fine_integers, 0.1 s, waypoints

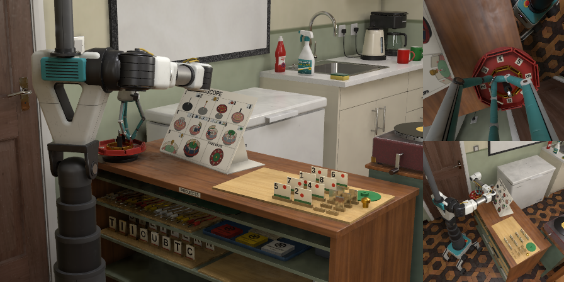R 576 34 909, -1 -1 -100, -20 98 -1, 0, tips 0 -8 199, 5 4 198, -4 4 199. Base. Camera -1827 -902 1543, 94 24 -25, 24 -97 0
57646,3436,90851,3089,-31139,175,45,0,-772,19902,482,427,19846,-405,404,19853,0,0,0

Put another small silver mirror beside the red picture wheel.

57655,3414,90428,3086,-31148,173,284,0,519,19379,-799,-466,19250,814,-675,19169,1,12,1
